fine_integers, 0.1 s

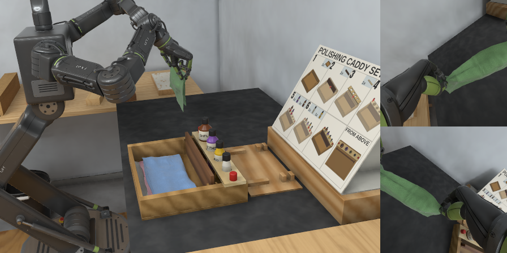R 489 -202 208, 0 6 -100, 100 1 0, 0, tips 16 47 123, 16 61 125, 6 45 63, -10 43 56, -22 42 51. L 486 3 207, 1 -5 -100, -100 -3 0, 0, tips 16 -46 121, 16 -62 123, 7 -45 63, -10 -43 56, -22 -42 51. Base. Camera 222 -1564 591, 19 90 -39, 97 -23 -5
48948,-20200,20842,-21814,-21999,-728,0,1587,4675,12322,1589,6099,12538,618,4455,6291,-1009,4269,5592,-2185,4164,5090,48593,318,20750,22248,-21687,626,0,1572,-4620,12144,1598,-6214,12344,691,-4466,6309,-973,-4256,5600,-2183,-4185,5068,0,0,0

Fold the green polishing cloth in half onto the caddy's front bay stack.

47566,-21357,20826,-21805,-21987,-689,2,1769,6259,11624,1930,4135,11749,613,4463,6293,-1055,4220,5634,-2141,4148,5145,47199,-817,20747,22228,-21674,627,0,1572,-4831,12058,1602,-5910,12261,691,-4475,6312,-983,-4278,5597,-2147,-4187,5057,-9,-10,2
